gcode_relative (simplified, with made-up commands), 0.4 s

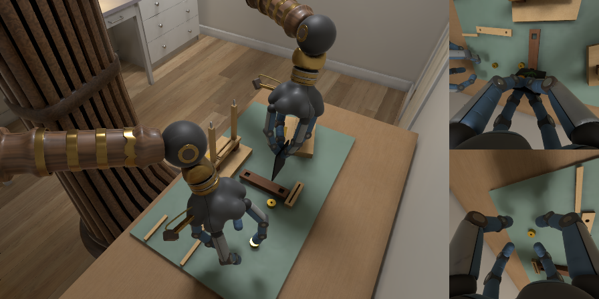R 604 -279 97, 37 -2 -93, -32 94 -15, 67, tips 0 -43 178, 43 0 179, 0 44 179, -44 0 179. L 632 -31 169, -5 -34 -94, -59 77 -25, 3, tips 0 11 179, 11 0 178, -2 -12 179, -13 -1 178. Base. Camera 714 -578 720, -29 64 -72, 92 40 -2

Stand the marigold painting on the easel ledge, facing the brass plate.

T1 G91 G1 X-0.4 Y0.3 Z0.0 A0.0 B0.0 C0.0 S67.3
T2 G91 G1 X-85.1 Y14.5 Z40.0 A0.0 B0.4 C0.8 S0.0
